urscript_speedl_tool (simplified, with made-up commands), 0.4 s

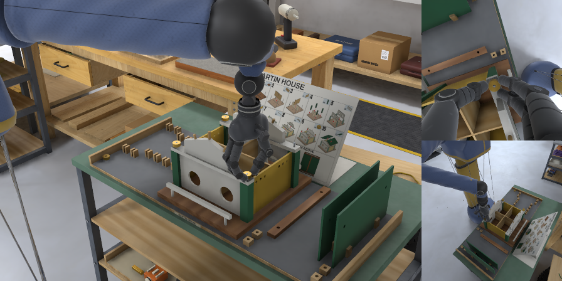R 82 771 1212, 0 100 -1, -91 -1 -41, 18, tips 0 -19 175, 15 22 178, -15 22 178. Base. Camera 968, -1 49 87, 100 3 0

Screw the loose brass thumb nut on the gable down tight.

speedl(in_tool([-0.010, 0.003, -0.001, 0.01, 0.00, -1.83]), a=5)
rq_move(221)
set_thumb([0.000, 0.000, 0.000])
set_index([0.000, 0.003, 0.001])
set_middle([0.000, 0.000, 0.000])
set_base([0.000, 0.000, 0.000])
